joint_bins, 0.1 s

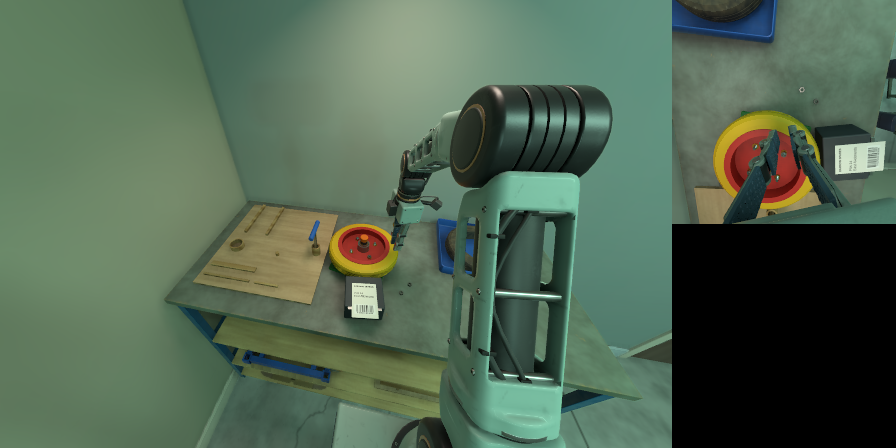R joints -7 31 -1 94 1 54 79, 554 53 1061, 1 0 -100, -96 -28 -1, 19. Torso joints 448. Base. Camera 3 151 1593, 74 14 -65, 19 -98 0

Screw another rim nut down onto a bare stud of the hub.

140 124 135 138 125 122 88 35 128 128 128 128
